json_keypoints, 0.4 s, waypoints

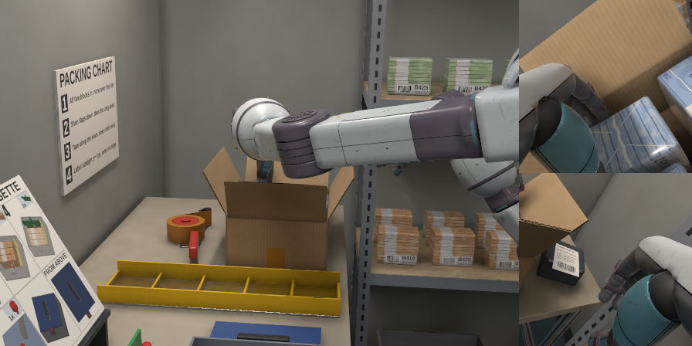R 439 -552 206, 20 -12 -97, 85 -47 24, 40, tips 21 28 153, 30 88 155, 6 88 154. L 756 -362 142, 0 0 -100, -26 97 0, 78, tips 21 -4 154, 30 -101 155, 5 -102 155. Base. Camera 107 1297 660, 36 -90 -25, -93 -37 1
{"right": {"points": [414.4, -537.0, 322.9, 413.2, -537.9, 199.2, 464.3, -566.1, 213.5], "thumb": [21.4, 27.9, 153.2], "index": [29.7, 88.4, 154.9], "middle": [5.9, 88.5, 154.5]}, "left": {"points": [755.1, -362.1, 262.4, 743.0, -315.3, 142.3, 768.0, -409.6, 142.6], "thumb": [21.4, -3.6, 153.5], "index": [30.0, -101.4, 154.8], "middle": [5.4, -101.7, 154.5]}, "base": [0.0, 0.0, 0.000]}

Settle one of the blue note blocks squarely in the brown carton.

{"right": {"points": [414.4, -536.9, 322.9, 413.2, -537.8, 199.2, 464.2, -566.0, 213.5], "thumb": [21.4, 28.0, 153.2], "index": [29.7, 87.7, 155.0]}, "left": {"points": [752.3, -348.6, 261.4, 742.0, -309.8, 141.7, 762.0, -385.4, 141.0], "thumb": [22.0, -24.5, 153.2], "index": [29.7, -89.2, 153.3], "middle": [5.7, -95.5, 153.1]}}
